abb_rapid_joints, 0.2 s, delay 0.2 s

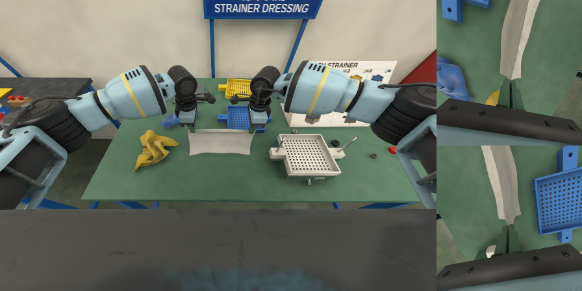R joints 106 27 -97 83 -92 81 -33, 545 -136 126, 1 1 -100, 100 -1 1, 2. L joints 98 22 -84 80 79 -89 -33, 549 103 127, 1 -1 -100, -100 1 -1, 2. Torso joints 465. Base. Head 0 54. Camera 148 0 573, 58 0 -81, 0 -100 0
T_ROB_R: MoveAbsJ [105.5,26.7,-96.8,83.0,-92.1,80.8,-32.8], vmax, fine, tool0;
T_ROB_R: g_MoveTo 2.1;
T_ROB_L: MoveAbsJ [97.6,21.8,-84.5,79.6,79.3,-88.5,-33.0], vmax, fine, tool0;
T_ROB_L: g_MoveTo 2.1;
Set_torso [465.0];
Set_base [0.0,0.0,0.0];
Set_head [-0.1,54.5];

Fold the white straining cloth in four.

T_ROB_R: MoveAbsJ [107.0,24.8,-95.6,78.3,-90.5,82.8,-35.9], vmax, fine, tool0;
T_ROB_R: g_MoveTo 3.0;
T_ROB_L: MoveAbsJ [100.3,20.1,-84.9,74.9,81.5,-89.1,-36.0], vmax, fine, tool0;
T_ROB_L: g_MoveTo 3.0;
Set_head [-0.2,54.4];
